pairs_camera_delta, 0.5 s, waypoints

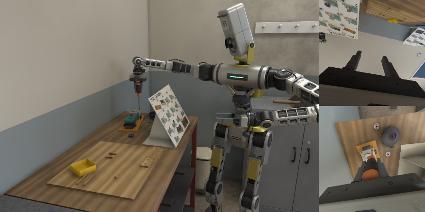R -147 -107 1784, 1 96 29, 99 4 -16, 29. L 271 53 1163, -99 -4 16, -16 27 -95, 60. Base. Camera 584, -1 -96 -27

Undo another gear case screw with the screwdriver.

R: position x=+0 y=+2 z=+1 rotation rx=-1.0 ry=-64.9 rz=-18.5 grip=-29 | L: position x=-1 y=+0 z=+0 rotation rx=-0.1 ry=-0.1 rz=-0.3 | base forward=+0 left=+0 turn_left=+0.0
